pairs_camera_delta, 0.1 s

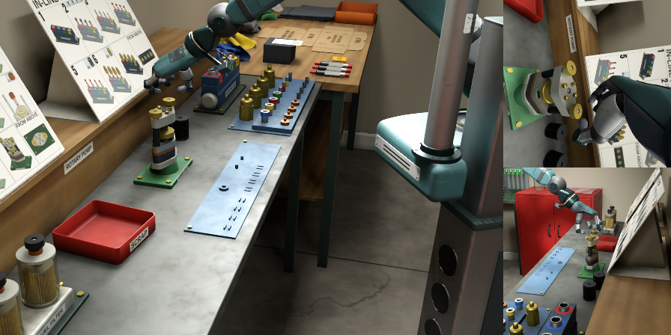R -198 -176 1502, -16 60 78, -96 8 -26, 23, tips 16 20 106, 17 73 108, 6 43 74. Base. Camera 1472, 3 -91 -42

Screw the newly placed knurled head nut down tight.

position x=+0 y=+5 z=+2 rotation rx=+0.0 ry=+0.0 rz=+0.1 grip=+1 thumb thumb_x=+0 thumb_y=+0 thumb_z=+0 index index_x=+0 index_y=+0 index_z=+0 middle middle_x=+0 middle_y=+0 middle_z=+0 | base forward=+0 left=+0 turn_left=+0.0
